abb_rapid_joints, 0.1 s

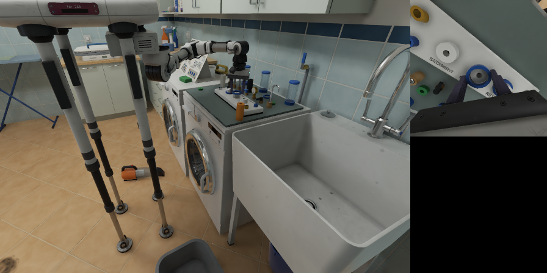R joints -47 97 80 118 -101 -95 58, 648 -94 931, 0 0 -100, -76 65 0, 53. Torso joints 584. Base. Camera 78 -1023 1307, 31 78 -53, 93 -38 -1
MoveAbsJ [-46.9,97.3,80.2,118.5,-101.2,-95.3,58.1], vmax, fine, tool0;
g_MoveTo 52.8;
Set_torso [584.4];
Set_base [0.0,0.0,0.0];

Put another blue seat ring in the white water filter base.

MoveAbsJ [-46.9,97.0,80.7,118.6,-100.7,-95.1,58.1], vmax, fine, tool0;
g_MoveTo 42.9;
Set_base [-0.1,0.0,0.0];
